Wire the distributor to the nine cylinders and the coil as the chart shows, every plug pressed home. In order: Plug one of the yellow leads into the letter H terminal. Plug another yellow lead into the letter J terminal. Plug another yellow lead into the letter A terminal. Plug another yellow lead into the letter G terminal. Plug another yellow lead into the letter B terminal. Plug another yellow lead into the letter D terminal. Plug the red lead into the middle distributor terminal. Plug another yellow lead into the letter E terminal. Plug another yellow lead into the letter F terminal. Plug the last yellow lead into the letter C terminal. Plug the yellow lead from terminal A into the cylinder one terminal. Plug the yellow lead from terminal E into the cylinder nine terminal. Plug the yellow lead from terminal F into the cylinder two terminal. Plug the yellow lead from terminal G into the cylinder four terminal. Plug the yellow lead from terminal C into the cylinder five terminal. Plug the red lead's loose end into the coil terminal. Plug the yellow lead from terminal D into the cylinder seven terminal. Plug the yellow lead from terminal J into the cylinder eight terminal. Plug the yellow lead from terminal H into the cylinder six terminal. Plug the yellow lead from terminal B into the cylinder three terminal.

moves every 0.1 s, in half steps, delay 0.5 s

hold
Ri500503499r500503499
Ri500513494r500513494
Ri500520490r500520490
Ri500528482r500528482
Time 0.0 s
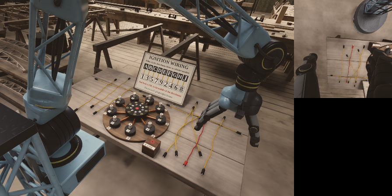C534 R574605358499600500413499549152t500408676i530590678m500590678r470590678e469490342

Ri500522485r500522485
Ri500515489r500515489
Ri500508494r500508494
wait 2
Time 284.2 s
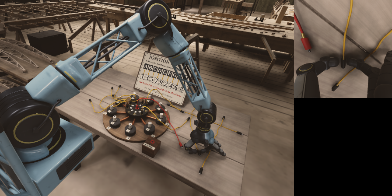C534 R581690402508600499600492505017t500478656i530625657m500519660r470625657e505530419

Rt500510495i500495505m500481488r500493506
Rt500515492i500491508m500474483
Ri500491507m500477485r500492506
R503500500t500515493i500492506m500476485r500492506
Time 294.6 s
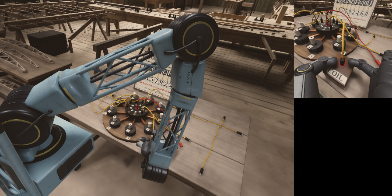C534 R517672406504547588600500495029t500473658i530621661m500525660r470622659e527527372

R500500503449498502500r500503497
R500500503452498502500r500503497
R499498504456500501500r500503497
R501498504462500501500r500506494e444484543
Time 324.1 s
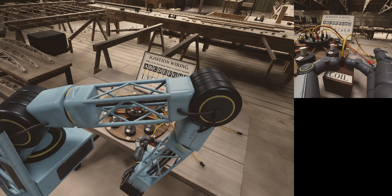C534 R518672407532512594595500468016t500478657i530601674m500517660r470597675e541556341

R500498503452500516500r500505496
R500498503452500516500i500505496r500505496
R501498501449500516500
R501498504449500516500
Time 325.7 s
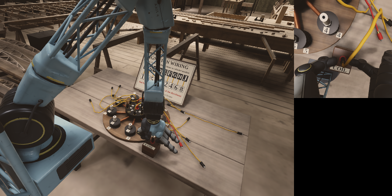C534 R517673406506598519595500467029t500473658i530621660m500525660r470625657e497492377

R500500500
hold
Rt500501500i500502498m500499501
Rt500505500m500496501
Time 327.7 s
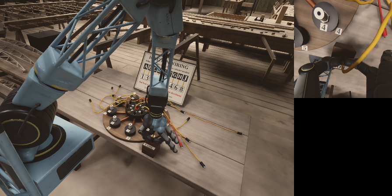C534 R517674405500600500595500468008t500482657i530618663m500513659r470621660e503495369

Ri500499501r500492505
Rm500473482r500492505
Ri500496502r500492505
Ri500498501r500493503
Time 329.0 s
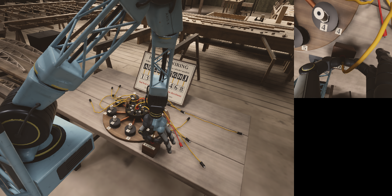C534 R517673405500600500595500468008t500483657i530604672m500513660r470596675e503495369

R499480499
R497476500i500497501
R497468500
R500462500
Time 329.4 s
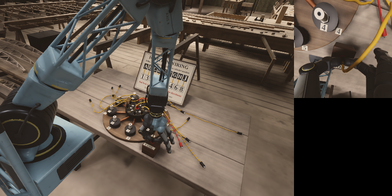C534 R517673405500600500595500468008t500483658i530599675m500513660r470595676e503495369

R500450500e474472464
R496444504501502501500e465468464
R491440511501510501500e460466470
R487440518500516500500e458468479
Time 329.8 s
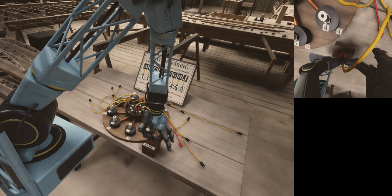C534 R517669405500600500595500468007t500483657i530596676m500513660r470595676e502492366

R480446534499528501500e458470499
R471456548500538503500
R463472560501546501500
R459486567500550500500
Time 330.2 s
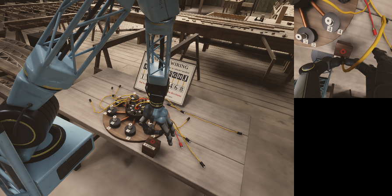C534 R517658406500600500594500466007t500483657i530595676m500513660r470595676e496486359

R456498570500552500500e491502551
R458504571501550501500e495506552
R459510567501548501500e499510554
R456516570500548500500e499514557
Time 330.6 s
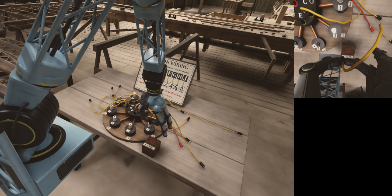C534 R512647414500600500584500445007t500483657i530595676m500513660r470595676e486480358

R456520570501548499500
R458520569503548500500
R458522566501548501500
R461524563500548500500e490520565
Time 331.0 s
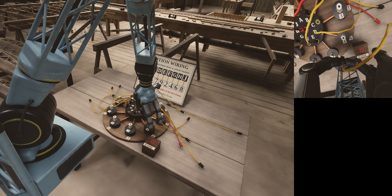C534 R503647429500600500557500418007t500483657i530595676m500513660r470595676e482479369

R462526562500548500500e499524557
R466524555501546499500e506526544
R469522546501542499500e508526537
R477518536500536500500
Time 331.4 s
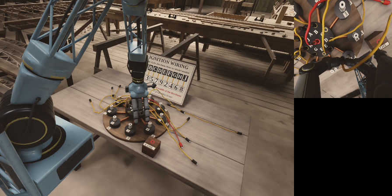C534 R493651444500600500524500403007t500483657i530595676m500513660r470595676e481482383

R481516529501528501500
R490512518503516500500
R496508507501508499500
R499510501
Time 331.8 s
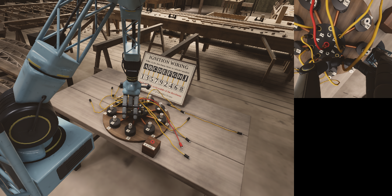C534 R486657456500600500489500401007t500483657i530595676m500513660r470595676e480487395

R499514501
R500514500
R501508499
R501504499
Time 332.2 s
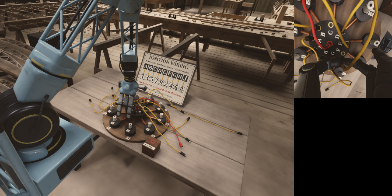C534 R483660461500600500472500404007t500483657i530595676m500513660r470595676e480491402

R500502500
hold
hold
hold
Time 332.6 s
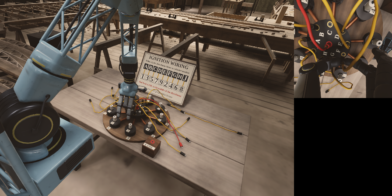C534 R482663462500600500471500404007t500483657i530595676m500513660r470595676e480492404

hold
R499506499496500499500
R496512496493500498500
R496516499493500498500
R499514499
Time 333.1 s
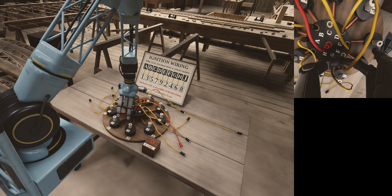C534 R483663461500600500471500404007t500483657i530595676m500513660r470595676e480492405

R499512499
R499510499
R499510501
R500510500
R500512500
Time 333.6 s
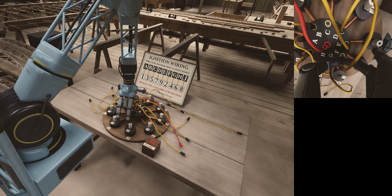C534 R482665461501600497471497404007t500483657i530595676m500513660r470595676e479494408

R500514500
R500518500
R501518499
R501516499
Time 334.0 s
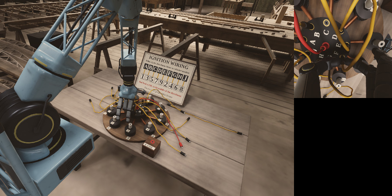C534 R482668461501600496471497404007t500483657i530595676m500513660r470595676e480496410

hold
hold
hold
hold
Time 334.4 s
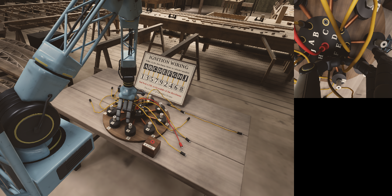C534 R482669461501600496471497404007t500483657i530595676m500513660r470595676e480497411

R500504500
R501500499
R501498499
hold
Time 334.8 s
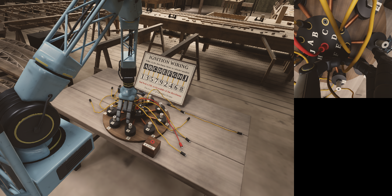C534 R482670461501600496471497404008t500482657i530595676m500513659r470595676e480497412

hold
Rt500508496m500485491
Rt500500499m500499500
Rt500499500m500500501
Rm500501500
Rt500499500
Rm500500499
Rt500495500i500502499m500504499r500502499
Rt500493500i500515492m500508499r500515492
